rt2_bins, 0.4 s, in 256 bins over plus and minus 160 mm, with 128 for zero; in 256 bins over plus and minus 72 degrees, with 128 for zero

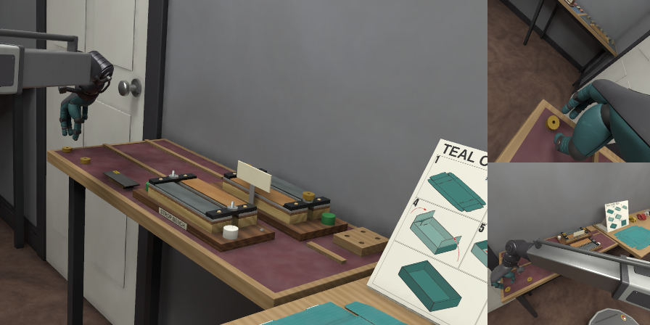R 465 701 58, 0 0 -100, -28 96 0, 33, tips 15 23 122, 24 71 123, 6 72 123, -9 31 79, -18 32 71. Base. Camera 200 -1090 527, 39 88 -28, 92 -38 9

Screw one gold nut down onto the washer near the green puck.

0 121 135 104 128 128 128 163 128 128 128 128 128 128 128 128 128 128 128 128 128 128 128 128 128 128
